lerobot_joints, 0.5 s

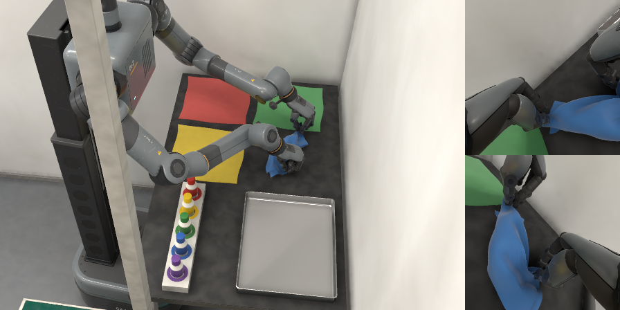R joints 38 9 -62 69 11 -52 49, 594 85 18, 1 0 -100, 92 39 1, 0, tips 17 33 123, 24 48 124, 6 43 123, -14 43 56. L joints 13 30 -25 94 14 -60 32, 608 243 57, 0 -1 -100, -100 0 0, 0, tips 15 -36 124, 24 -50 125, 6 -50 124, -14 -42 56. Torso joints 742. Base. Camera 650 -1232 1492, -13 66 -74, 98 22 2
{"right_j1.pos": 38.3, "right_j2.pos": 9.4, "right_j3.pos": -61.7, "right_j4.pos": 68.8, "right_j5.pos": 10.6, "right_j6.pos": -51.6, "right_j7.pos": 48.7, "right_grip.pos": 0, "right_thumb_x.pos": 16.5, "right_thumb_y.pos": 33.4, "right_thumb_z.pos": 123.2, "right_index_x.pos": 23.6, "right_index_y.pos": 48.3, "right_index_z.pos": 124.1, "right_middle_x.pos": 5.6, "right_middle_y.pos": 43.3, "right_middle_z.pos": 122.8, "right_ring_x.pos": -13.5, "right_ring_y.pos": 42.5, "right_ring_z.pos": 56.3, "left_j1.pos": 13.3, "left_j2.pos": 30.1, "left_j3.pos": -25.1, "left_j4.pos": 93.6, "left_j5.pos": 14.5, "left_j6.pos": -59.5, "left_j7.pos": 32.1, "left_grip.pos": 0, "left_thumb_x.pos": 15.0, "left_thumb_y.pos": -36.3, "left_thumb_z.pos": 123.9, "left_index_x.pos": 23.7, "left_index_y.pos": -49.9, "left_index_z.pos": 124.7, "left_middle_x.pos": 5.6, "left_middle_y.pos": -49.8, "left_middle_z.pos": 123.7, "left_ring_x.pos": -13.5, "left_ring_y.pos": -42.4, "left_ring_z.pos": 56.1, "t1.pos": 742.0, "forward.pos": 0.0, "left.pos": 0.0, "turn_left.pos": 0.0}

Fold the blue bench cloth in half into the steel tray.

{"right_j1.pos": 38.3, "right_j2.pos": 10.8, "right_j3.pos": -60.2, "right_j4.pos": 73.4, "right_j5.pos": 11.8, "right_j6.pos": -55.7, "right_j7.pos": 48.1, "right_grip.pos": 0, "right_thumb_x.pos": 20.2, "right_thumb_y.pos": 59.3, "right_thumb_z.pos": 113.2, "right_index_x.pos": 22.5, "right_index_y.pos": 33.6, "right_index_z.pos": 117.0, "right_middle_x.pos": 5.6, "right_middle_y.pos": 34.4, "right_middle_z.pos": 116.9, "right_ring_x.pos": -13.4, "right_ring_y.pos": 42.6, "right_ring_z.pos": 56.2, "left_j1.pos": 13.1, "left_j2.pos": 30.4, "left_j3.pos": -24.8, "left_j4.pos": 94.8, "left_j5.pos": 14.7, "left_j6.pos": -60.5, "left_j7.pos": 32.1, "left_grip.pos": 0, "left_thumb_x.pos": 20.7, "left_thumb_y.pos": -65.9, "left_thumb_z.pos": 110.6, "left_index_x.pos": 22.7, "left_index_y.pos": -33.6, "left_index_z.pos": 117.6, "left_middle_x.pos": 5.6, "left_middle_y.pos": -39.1, "left_middle_z.pos": 116.8, "left_ring_x.pos": -13.4, "left_ring_y.pos": -42.1, "left_ring_z.pos": 56.9, "t1.pos": 741.9, "forward.pos": 0.0, "left.pos": 0.0, "turn_left.pos": 0.0}
